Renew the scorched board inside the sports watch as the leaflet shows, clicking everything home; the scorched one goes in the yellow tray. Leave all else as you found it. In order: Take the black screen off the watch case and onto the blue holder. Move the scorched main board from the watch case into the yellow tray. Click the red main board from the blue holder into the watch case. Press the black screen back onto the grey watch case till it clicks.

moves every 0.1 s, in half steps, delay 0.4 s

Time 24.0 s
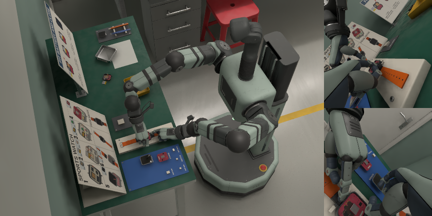C559 R459899447500600495529495405013t514522590i514557590m505537562r492534555e495842515 L477909455463593504593538494000t528435579i524410603m505466553r491468549e553830409

R493522513498498497500t501500500i500500501r500500499 Li496502501
R493522508t500501500i500502501m500501500
R494520502t500498501m500500501 Li496501501
R496518501
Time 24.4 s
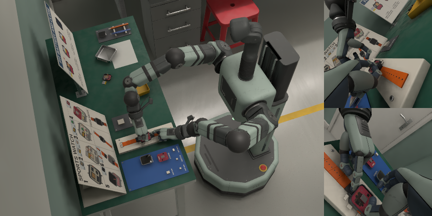C559 R458900453501600494530494405010t514523590i515554591m505536562r492534556e495840517 L477909455463593504593537494000t528435579i524410603m505466553r491468549e553830409

R494516499499498498500 Li496501501
R494514499 Li496501501
R494514499 Li496501501
R494514499 Li496500500
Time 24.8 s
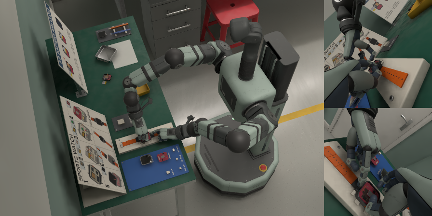C559 R458904454501600493531493405010t514523590i515556592m505536562r492534555e495841516 L477909455463593504593537494000t528435579i524409603m505466553r491468549e553830409

R494512499
hold
R496508501 Li496500500
hold
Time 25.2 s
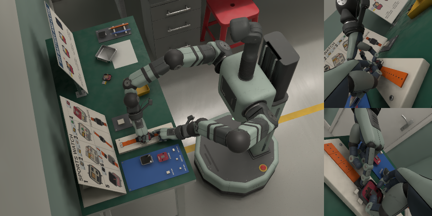C559 R458906454502600493532492405010t514523590i515556592m505536563r492534555e494842516 L477909454463593504593537494000t528435579i524409603m505466553r491468549e553830409

Rt500500501i500499500
R494508499500500497500t500503501i500495500 Li496501501
R494510499t500504501
Ri500495500
Ri501495500
Rt500497500i501495500 Li496501502
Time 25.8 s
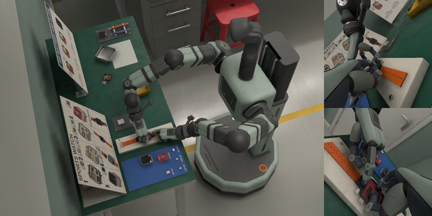C559 R458907454502600493532493405009t514524590i515555592m505536563r492534555e494843516 L477909454463593503593537494000t528435579i524408601m505466553r491468549e553831409

Ri501494500
Ri500495499 Li496500501
Rt501500500i500498498 Li496502501
Rt501504499i501497497m500500499 Li496503501
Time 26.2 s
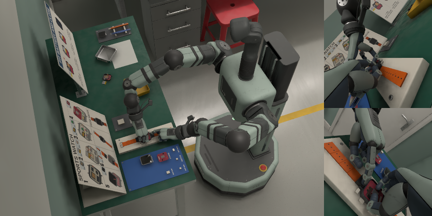C559 R458907454502600493531493405003t514527590i515548592m505536562r492534555e494843516 L477909454463593503593537494000t528435579i524408602m505466553r491468549e553831409

Rm500500498r500500499 Li496502501
Rt501504499i501495498 Li496501500
Ri501494497m500500498r500501498
Rt501504499i501493497 Li496500500
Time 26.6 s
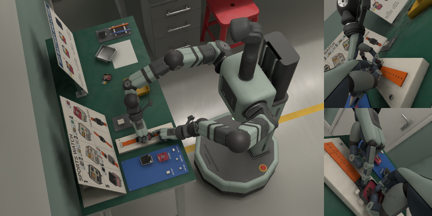C559 R458907454502600493532493405003t514526589i516547592m505536562r492534555e494843516 L477909454463593504593537494000t528435579i524409603m505466553r491468549e553830409

Rt501505498i501493496 Li496499500
hold
Rt501506497i501492495m500500499r500500499 L488528491
hold
Rt501504499i501495498
R494506502499500498500t501500500i501500500m500500501r500500501
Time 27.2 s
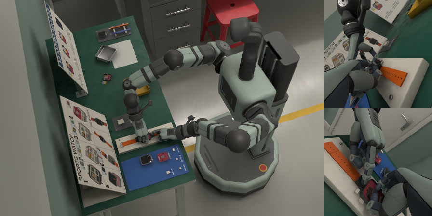C559 R458907454502600493531492405003t514526590i516547592m505536560r492535553e494843516 L477909454463593503593537494000t528435579i524408602m505466553r491468549e553831409

Rt500499500m500500501r500500501
R494504502i500501500
Rt500498500i499502500
R493500500t500497500
Rt500493501i499505500
R494502499t500495501i499507500m500500501r500500501
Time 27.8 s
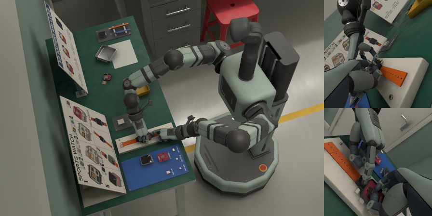C559 R458907454503600492532492405003t514526589i516548592m505536560r492535553e493843516 L477909454463593503593537494000t528435579i524408602m505466553r491468549e553830409

Rt500498501m500500502r500499502
R494506499t500501501
R496508501 Li496499500
R496510501
hold
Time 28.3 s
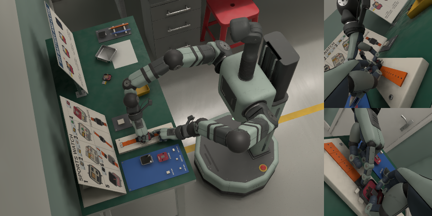C559 R458906454503600492532492405012t514521590i515553592m505536560r492535554e493843517 L477909454463593503593537494000t528435579i524408602m505466553r491468549e553830409

hold
R494510499t500503501i500496500m500500501
Rt501505501i501495500
R494512499t501504500i501495500
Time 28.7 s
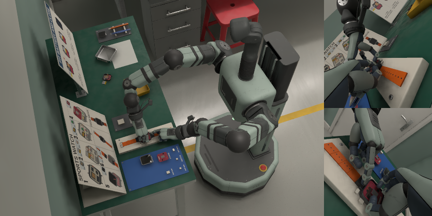C559 R458906454502600492532492405010t514523590i515555592m505536562r492534555e494842516 L477909454463593503593537494000t528435579i524408602m505466553r491468549e553830409

Rt501503500i501495500
Ri500495500
Rt500500501i500495500
Rt500497500i500495499
Rt501503498i501495497m500500499
Rt502515492i503486490m500500498r500500498
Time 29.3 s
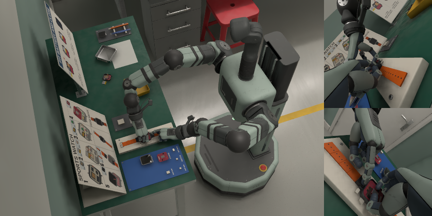C559 R458907454502600492531492405003t515527590i516549592m505536563r492534555e493843516 L477909454463593503593537494000t528435579i524408602m505466553r491468549e553830409

Rt504525485i506479481m500500497
Rt504527482i506477478m500500497r500500497
Rt504528481i506475477m500500497
Rm500500497r500500498
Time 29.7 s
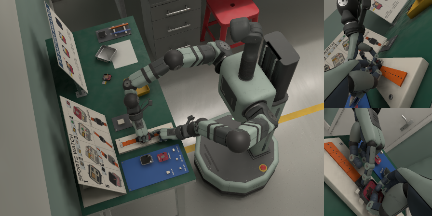C559 R458907453502600492532492405003t514526590i516547592m505536562r492534555e493843516 L477909454463593503593537494000t528435579i524407602m505466553r491468549e553830409

Rr500500498
Rt504527480i506474476m500500497r500500498
hold
Rm500500497r500500498
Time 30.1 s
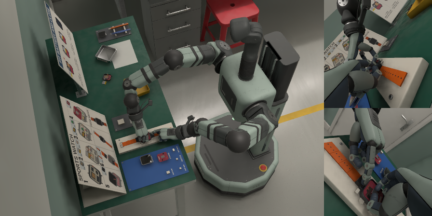C559 R458907454502600492531492405002t515527590i516547592m506536559r492534552e494843516 L477909454463593503593537494000t528435579i524408602m505466553r491468549e553830409

hold
R494508499
R494506499m500501499r500501499 Li496500501
R493502500
R493498500
R492494499i506474474m500501499r500501499 Li496498500
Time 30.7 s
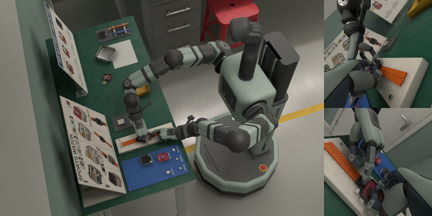C559 R458906454503600492531492405002t515528591i516547593m506537553r492534548e493843516 L477909454463593503593537494000t528435579i524408602m505466553r491468549e553830409

R492492499497500500500 Li496500500
R492488499 Li496501500
R492486499 Li496502501
R494494499 Li496499499
R494496499 Li496498499
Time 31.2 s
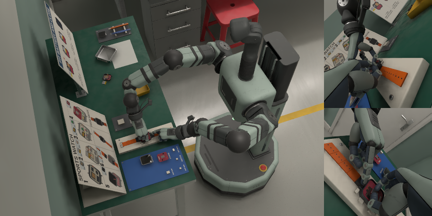C559 R458906454503600492532491406002t515528591i516547593m506538552r492535547e493843517 L477909454463593504593537494000t528435579i524408603m505466553r491468549e553830409

R494498499
R496498501
R496496501 Li496500500
R494498499 Li496500501
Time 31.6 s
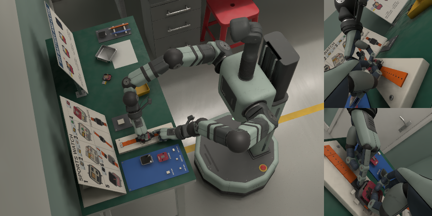C559 R458903454503600491531491405002t514528591i516547593m506538552r492535547e493842518 L477909454463593503593537494000t528435579i524408602m505466553r491468549e553830409

Li496499501
hold
Li496499500
hold
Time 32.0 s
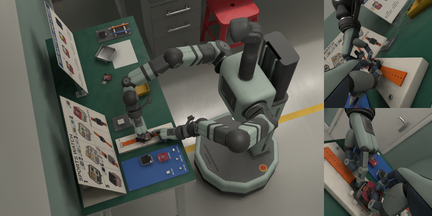C559 R458902454503600491531491406002t514528591i516547593m506538552r492535547e493842518 L477909454463593503593537494000t528435579i524408601m505466553r491468549e553830409

R494496505502502499500 L491524492
R493480510502508499500 L499518496
R489472531500510500500 L505510496
R487478565500510500500 L509502498
R485488592500512500500 L507498500i496502501
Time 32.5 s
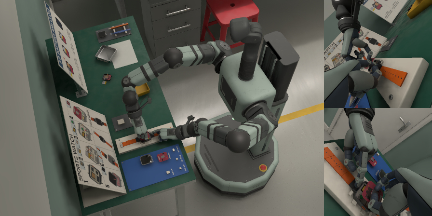C559 R457901454503600492530491405002t514528591i516547593m506538552r492535547e493841518 L477909454464593503593536494000t528435579i524407601m505466553r491468549e553830409

R485492605500512500500e511456550 L508494501i496504502
R486496607500510500500t506526478i507474475r500501500e503464560 L507490500i497504502
R486498607500510500500 L506486501i498504502
R484500608500512500500 L504480502i499503501
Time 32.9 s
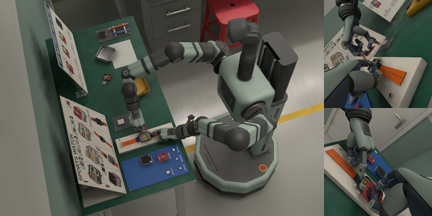C559 R454897469502600492522491403002t514528591i516547593m506538552r492535547e497832523 L479909455467594502594533495000t528435579i522404601m505466553r491468549e554828411

R484500608500512500500e497486558 L503474500i503501500e510492500
R484500608502510499500e494488568 L501462494i504500499e521492494
R483500606502510499500 L502450486i504499499e534488489
R485500602503510500500 L506448462e549498472
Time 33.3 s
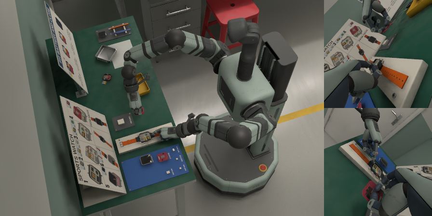C559 R450897489502600491515491401002t515528591i515547593m506538552r492536547e498825535 L479906454469595502595531495000t528435579i520408603m505466553r491468549e556825412

R486500594501510502500 L509458433e562516450
R488502580500512500500 L512470407e568534438
R492508562502512499500 L512480397
R496516544503510500500 L511484393
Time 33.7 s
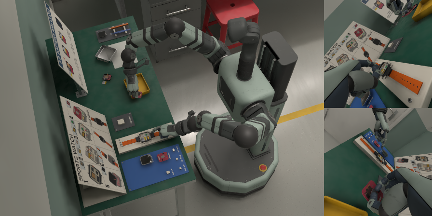C559 R447897513501600492507491401002t516528591i515547593m506538552r492536547e498823549 L480896451469595501595531495000t528435579i524408602m505466553r491468549e564823409

R499522521501510502500 L511484393
R500518507500510500500 L510482399
R501508502 L511484406
L509486417
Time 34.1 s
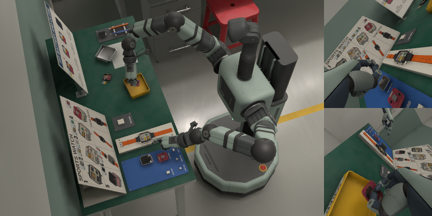C559 R444900527500600492497492400002t516528591i515547593m506538552r492536547e497824556 L482891426469595501595531495000t528435579i524408602m505466553r491468549e580832396

L508488431
L507492447
L505492461
L503494475
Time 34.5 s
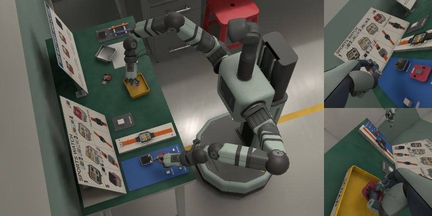C559 R444901528500600492494492401002t516528591i515547593m506538552r492536547e497824555 L484888408469595502595531495000t528435579i524408602m505466553r491468549e590839390

hold
R501500502
hold
hold
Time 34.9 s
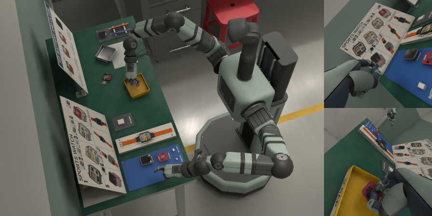C559 R444901528500600492494492400002t516528591i515547593m506538552r492536547e497824555 L485886398469595501595531495000t528435579i524408602m505466553r491468549e593842388

hold
hold
R506496501
R508494501
hold
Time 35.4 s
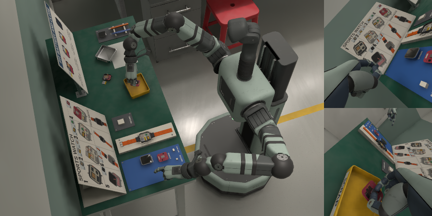C559 R444902528500600492494492400002t516528591i515547593m506538552r492536547e497824555 L485886398469595501595531495000t528435579i524408602m505466553r491468549e593842388

hold
hold
R501514502
R503526500
R503534500t503527477i507474475
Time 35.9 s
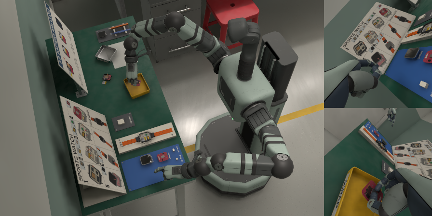C559 R445901528500600492494492400002t516528591i515547593m506538552r492536547e498823555 L485886398469595501595531495000t528435579i524408602m505466553r491468549e593842388

R501534502
R501528502
R501520502t502522485i505478483
R501510502t501508495i502491495
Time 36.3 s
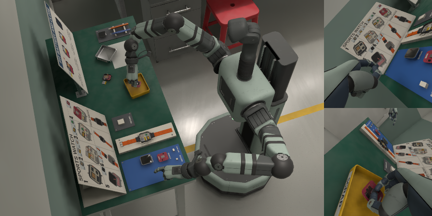C559 R445907528500600492494492400002t515528591i515547593m506538552r492536547e496825554 L485887398469595501595531495000t528435579i524408602m505466553r491468549e593842389

Rt501500500i500501500
R503500500t501499500
Rt501499500i499502500
Rt500498500i499502500
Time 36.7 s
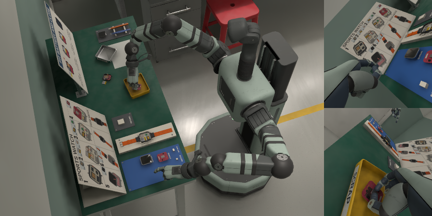C559 R445911528500600492494492400002t514528592i516547593m506538552r492536547e494827554 L485886398469595501595531495000t528435579i524408602m505466553r491468549e593842388

Rt500497499i499505499m500499504r500499504
Rt500495499i499507499m500498506
Rt499497499m500499507r500499504
Rm500500506r500499504
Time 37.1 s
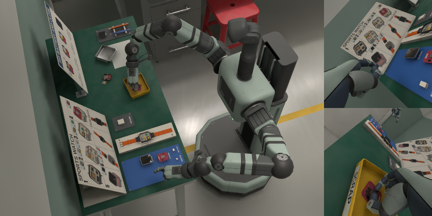C559 R445911528500600492494492400004t515527592i516549593m506538552r492536547e494827554 L485886398469595501595531495000t528435579i524408602m505466553r491468549e593842388

Rr500499504
R501496502t500501500m500500503
R501480502
R502460499
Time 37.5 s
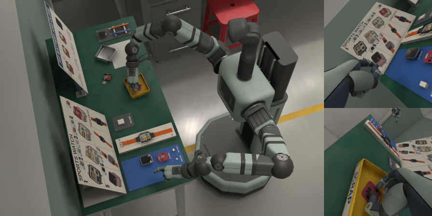C559 R445911528500600492494492400010t514523590i515555592m506537560r492535552e494827554 L485886398469595501595531495000t528435579i524408602m505466553r491468549e593842388

R507436487
R516426468500498500500
R524446436500494500500
R533474409500490500500
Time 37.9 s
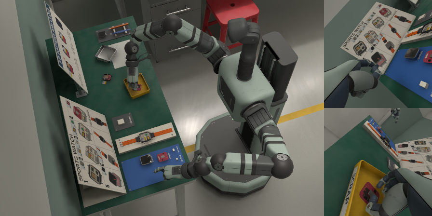C559 R445906528500600492494492400010t514524590i515556592m506536562r492534555e496825554 L485887398469595501595531495000t528435579i524408602m505466553r491468549e593842388

R536490396500488500500
R538498395501488502500
R538500395501490502500
R539498397500490500500
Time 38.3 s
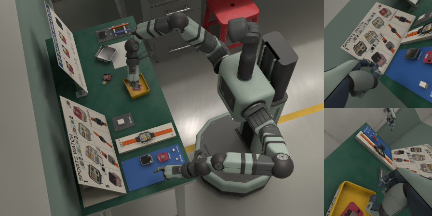C559 R450895515501600492498492400010t514524590i515556592m506536562r492534555e503819548 L485886398469595501595531495000t528435579i524408602m505466553r491468549e593842389

R538498398500490500500
R538500398500490500500
R538500395500490500500
R536500396498488501500
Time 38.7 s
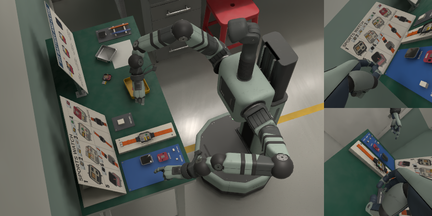C559 R459895488501600494508494400010t514524590i515556592m506536562r492534555e507818535 L485887398469595501595531495000t528435579i524408602m505466553r491468549e593842389

R538500398498488501500
R538500398500490500500e500524460
R538500398500490500500e492526470
R536500399500490500500e485530474
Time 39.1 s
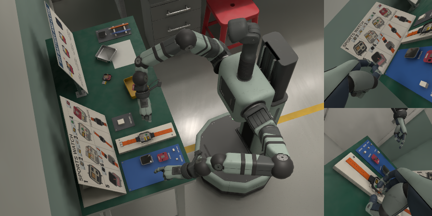C559 R467895465501600494516494401010t514524590i515556592m506536562r492534555e510821524 L485887398469595501595531495000t528435579i524408602m505466553r491468549e593842389

R534502406498490501500e482534473
R532508417498488501500e483538468
R525522441500490503500e481538469
R516534462501492502500e481536479
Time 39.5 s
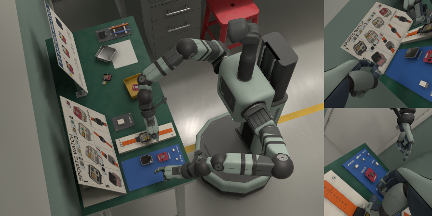C559 R474895445502600495523495403010t514524590i515556592m506536562r492534555e509826516 L485887398469595501595531495000t528435579i524408602m505466553r491468549e593842389

R506534485
R502528499
R502516503
hold
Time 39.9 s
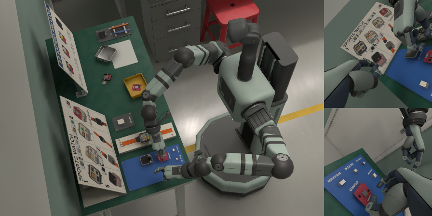C559 R479900431501600496530496405010t514524590i515556592m506536562r492534555e506833510 L485887398469595501595531495000t528435579i524408602m505466553r491468549e593842389

hold
R500498503
hold
R500500503
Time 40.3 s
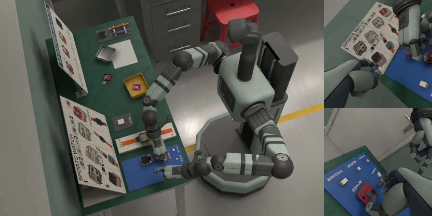C559 R479904430501600496530495405010t514524590i515556592m506536562r492534555e505835509 L485887398469595501595531495000t528435579i524408602m505466553r491468549e593842389

R501512502497500500500
R500522500
R500524503
R500518503t500501500i500498499e487512503
R501510502t500504500i500494499
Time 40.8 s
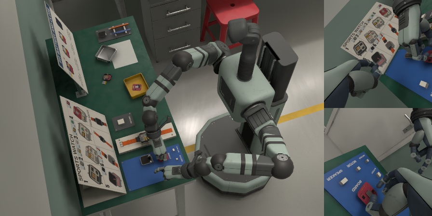C559 R479905430501600495530495405010t514524590i515556592m506536562r492534555e505836509 L485887398469595501595531495000t528435579i524408602m505466553r491468549e593842389

hold
R502500503
Rt500502500i500501500
hold
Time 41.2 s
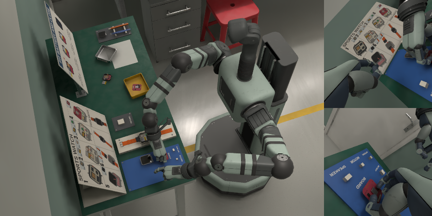C559 R479909430502600495530494405009t514524590i515555592m506536562r492534555e503837509 L485887398469595501595531495000t528435579i524408602m505466553r491468549e593842389

Rt500501500
Rt500503500
hold
Rt500503500
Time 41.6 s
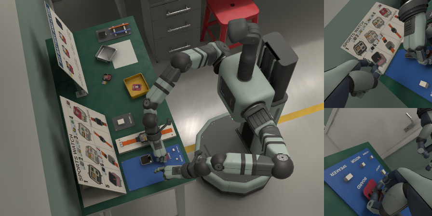C559 R479909430501600495530494405003t515529590i515552591m506537562r492534555e503837509 L485887398469595501595531495000t528435579i524408602m505466553r491468549e593842389

Rt500503500
R500498503t500499500i500499500
R500492503t500501499i500496499m500500498r500500499
R500484503i501495498m500500497r500500498
R501472504t501503498
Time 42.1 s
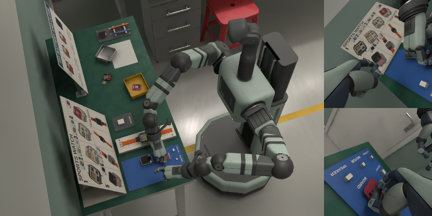C559 R479909430501600495530494405000t515532590i515553592m506537562r492534555e503837509 L485887398469595501595531495000t528435579i524408602m505466553r491468549e593842389

R498464507t501504498m500500497r500500498
R487464520500498500500m500500497r500500498
R474472535r500500498
R461484550m500500497r500500498
R451494561r500500498
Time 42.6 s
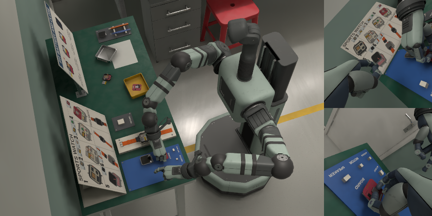C559 R478904430501600494530494405001t515530590i515551591m506537559r492534553e504835511 L485887398469595501595531495000t528435579i524408602m505466553r491468549e593842389

R446498567
R444500568m500500498r500500498
R453502561
R462504549
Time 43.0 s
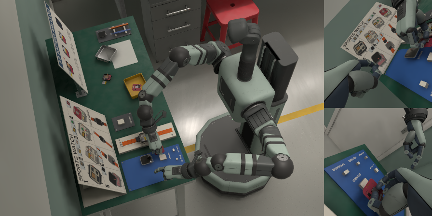C559 R470901440502600495531494405001t515530590i515551591m506537556r492534550e500834517 L485887398469595501595531495000t528435579i524408602m505466553r491468549e593842389

R476510531501498502500m500501499r500501499
R488514517
R496510508
hold
